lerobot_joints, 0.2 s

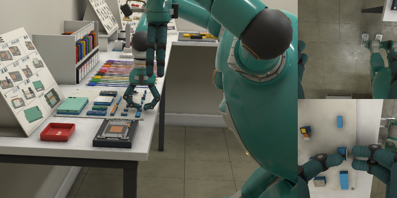R joints 130 69 -105 129 -87 66 82, 406 -153 772, -1 -1 -100, -100 -2 1, 12, tips 0 -15 129, 12 14 130, -12 13 130. L joints 133 117 -63 122 -55 115 -47, 321 382 1038, 0 0 -100, 0 -100 0, 126, tips 0 75 145, 12 -74 147, -12 -74 147. Torso joints 338. Base. Camera 250 1468 1251, 8 -96 -26, -100 -9 2
{"right_j1.pos": 130.0, "right_j2.pos": 69.2, "right_j3.pos": -105.1, "right_j4.pos": 128.5, "right_j5.pos": -87.0, "right_j6.pos": 66.4, "right_j7.pos": 82.2, "right_grip.pos": 9, "right_thumb_x.pos": 0.0, "right_thumb_y.pos": -15.0, "right_thumb_z.pos": 129.1, "right_index_x.pos": 11.5, "right_index_y.pos": 14.2, "right_index_z.pos": 130.4, "right_middle_x.pos": -11.5, "right_middle_y.pos": 13.4, "right_middle_z.pos": 130.1, "left_j1.pos": 132.9, "left_j2.pos": 117.4, "left_j3.pos": -63.5, "left_j4.pos": 121.7, "left_j5.pos": -55.2, "left_j6.pos": 114.9, "left_j7.pos": -47.1, "left_grip.pos": 100, "left_thumb_x.pos": 0.0, "left_thumb_y.pos": 75.1, "left_thumb_z.pos": 145.4, "left_index_x.pos": 11.5, "left_index_y.pos": -74.0, "left_index_z.pos": 146.6, "left_middle_x.pos": -11.5, "left_middle_y.pos": -74.0, "left_middle_z.pos": 146.6, "t1.pos": 337.6, "forward.pos": 0.0, "left.pos": 0.0, "turn_left.pos": 0.0}

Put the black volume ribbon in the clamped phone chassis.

{"right_j1.pos": 130.0, "right_j2.pos": 69.2, "right_j3.pos": -105.1, "right_j4.pos": 128.5, "right_j5.pos": -87.0, "right_j6.pos": 66.4, "right_j7.pos": 82.2, "right_grip.pos": 2, "right_thumb_x.pos": 0.0, "right_thumb_y.pos": -10.0, "right_thumb_z.pos": 129.1, "right_index_x.pos": 11.5, "right_index_y.pos": 9.2, "right_index_z.pos": 130.4, "right_middle_x.pos": -11.5, "right_middle_y.pos": 9.4, "right_middle_z.pos": 130.1, "left_j1.pos": 132.9, "left_j2.pos": 117.4, "left_j3.pos": -63.5, "left_j4.pos": 121.7, "left_j5.pos": -55.2, "left_j6.pos": 114.9, "left_j7.pos": -47.1, "left_grip.pos": 100, "left_thumb_x.pos": 0.0, "left_thumb_y.pos": 75.1, "left_thumb_z.pos": 145.4, "left_index_x.pos": 11.5, "left_index_y.pos": -74.0, "left_index_z.pos": 146.6, "left_middle_x.pos": -11.5, "left_middle_y.pos": -74.0, "left_middle_z.pos": 146.6, "t1.pos": 337.6, "forward.pos": -0.2, "left.pos": 0.0, "turn_left.pos": 0.0}
